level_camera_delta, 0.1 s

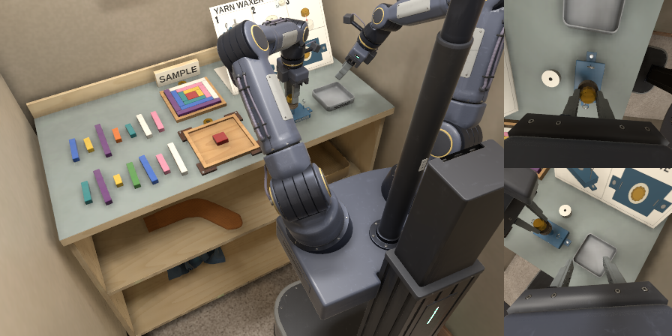R 254 753 1119, -42 88 22, 47 0 88, 56. L 88 807 1064, 0 100 0, 48 0 -88, 30. Camera 1742, -4 73 68, 100 5 0

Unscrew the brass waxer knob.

R500500500 L500500500500495501515
